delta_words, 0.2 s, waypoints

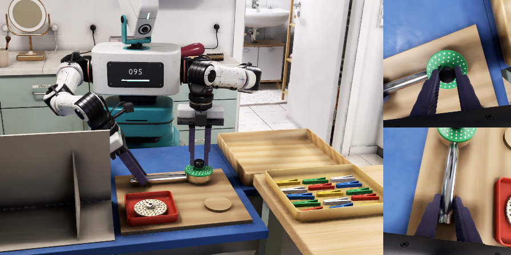R -128 599 1178, 52 85 11, 20 0 -98, 25. L 34 560 1213, 0 100 0, 100 0 0, 28. Base. Camera 634, 1 35 94, 100 -2 0

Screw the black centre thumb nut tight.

R down 2 tipaway 0 close 24 L down 1 cw 19 open 10 B500500500
